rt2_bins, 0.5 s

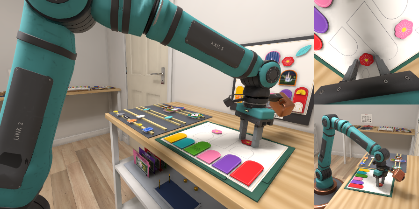R 431 -623 15, 0 0 -100, 90 43 0, 48. Base. Camera -111 -457 249, 93 29 -23, 30 -96 1

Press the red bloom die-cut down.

0 128 128 136 128 128 128 150 128 128 128
